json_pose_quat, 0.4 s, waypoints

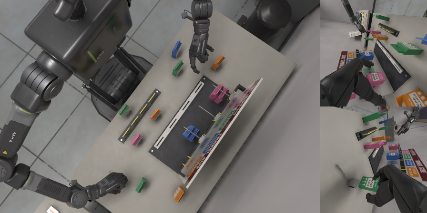R 391 -417 98, 64 3 -77, -5 100 0, 28, tips 15 17 124, 15 76 125, 6 43 74, -10 40 67, -21 39 60. L 358 241 202, 66 0 -75, 0 100 0, 96, tips 15 12 123, 24 -106 124, 7 -107 125, -10 -40 65, -21 -39 59. Base. Camera 408 -158 1302, -8 11 -99, 81 59 0
{"right": {"position": [0.391, -0.417, 0.098], "rotation": [0.343, -0.022, 0.939, 0.009], "gripper": 0.028, "thumb": [0.015, 0.017, 0.124], "index": [0.015, 0.076, 0.125], "middle": [0.006, 0.043, 0.074], "ring": [-0.010, 0.040, 0.067], "little": [-0.021, 0.039, 0.060]}, "left": {"position": [0.358, 0.241, 0.202], "rotation": [0.353, 0.000, 0.936, -0.001], "gripper": 0.096, "thumb": [0.015, 0.012, 0.123], "index": [0.024, -0.106, 0.124], "middle": [0.007, -0.107, 0.125], "ring": [-0.010, -0.040, 0.065], "little": [-0.021, -0.039, 0.059]}, "base": [0.000, 0.000, 0.000]}

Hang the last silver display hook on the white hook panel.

{"right": {"position": [0.391, -0.418, 0.060], "rotation": [0.343, -0.015, 0.939, 0.007], "index": [0.016, 0.077, 0.125], "middle": [0.006, 0.043, 0.075], "little": [-0.021, 0.039, 0.059]}, "left": {"rotation": [0.353, 0.000, 0.936, 0.000], "thumb": [0.016, 0.012, 0.123], "middle": [0.007, -0.106, 0.125], "ring": [-0.010, -0.040, 0.066], "little": [-0.021, -0.039, 0.060]}}
